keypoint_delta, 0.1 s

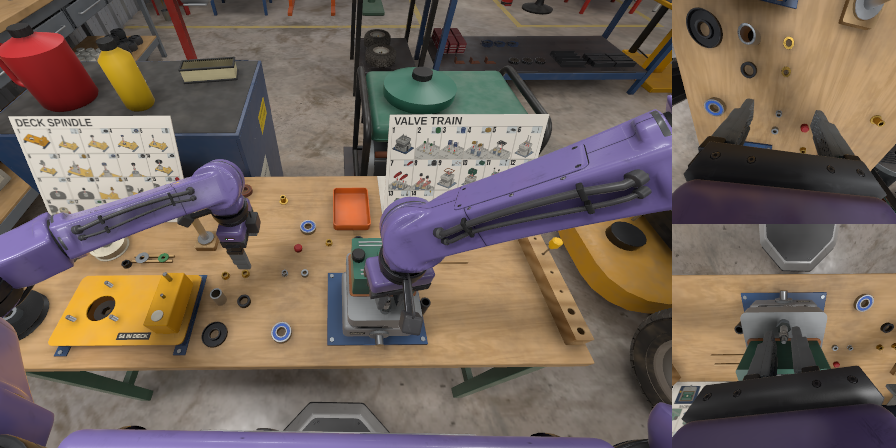R 96 511 212, 0 100 0, -98 0 -18, 24. L -206 584 366, 0 100 0, -1 0 100, 80. Base. Camera 715, 0 80 60, 100 0 0

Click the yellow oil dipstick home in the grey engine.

R517455506500500504501500501 L500500500501500500501500500 B500500500
